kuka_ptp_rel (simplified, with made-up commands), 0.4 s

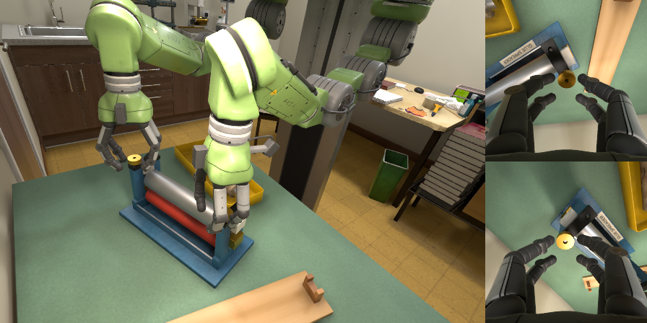R joints -7 55 31 25 130 138 1, 697 -111 1018, 5 5 -100, -71 71 0, 34, tips 18 -25 147, 18 25 147, -18 25 147, -18 -25 146. L joints -7 61 9 48 119 151 6, 699 119 1017, 6 -3 -100, 49 87 0, 34, tips 18 25 147, 18 -25 147, -18 -25 146, -18 25 146. Torso joints 684. Base. Camera 955 312 1336, -72 -43 -54, -57 81 11

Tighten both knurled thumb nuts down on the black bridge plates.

R: PTP_REL {A1 0.08, A2 0.26, A3 5.70, A4 -9.25, A5 1.79, A6 -0.64, A7 -46.82}
L: PTP_REL {A1 0.10, A2 1.38, A3 -3.27, A4 2.41, A5 -4.93, A6 1.98, A7 43.93}
L: GRIP(34.7)
